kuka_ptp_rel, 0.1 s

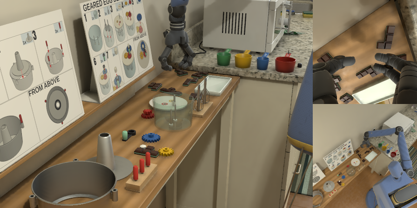R joints 117 14 -116 93 -70 25 -91, 797 15 48, 0 -1 -100, -20 -98 0, 47, tips 0 -36 159, 15 34 160, -15 34 160. Torso joints 556. Base. Camera -508 1444 638, 66 -66 -36, -71 -71 0

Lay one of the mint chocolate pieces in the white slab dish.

PTP_REL {A1 0.04, A2 0.38, A3 -0.38, A4 -0.36, A5 -0.14, A6 0.29, A7 -1.12}
GRIP(47.4)
